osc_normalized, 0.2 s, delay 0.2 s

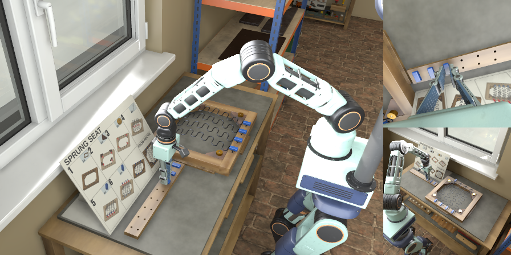R 549 204 55, 0 0 -100, 0 100 0, 15. Base. Camera 115 1137 1070, 28 -75 -60, -92 -38 5

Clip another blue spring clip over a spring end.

[-0.001, -0.024, 0.108, 0.000, 0.000, 0.000, 0.88, 0.000, 0.000, 0.000]
